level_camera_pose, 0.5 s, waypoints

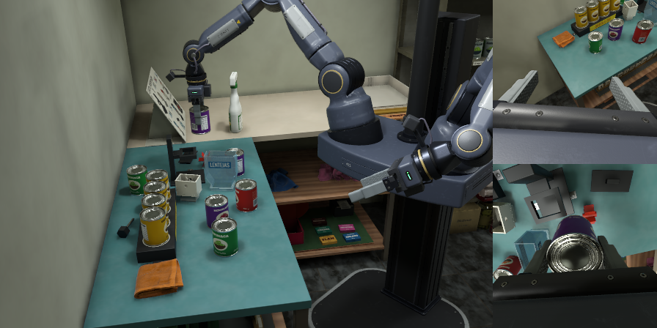R -183 560 1510, 0 100 0, 6 0 100, 67. L 218 482 841, -83 51 24, 41 24 88, 110. Base. Camera 766, -2 44 90, 100 4 0
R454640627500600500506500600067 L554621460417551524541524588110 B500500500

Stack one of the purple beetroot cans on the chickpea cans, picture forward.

R448636598500600500562499578057
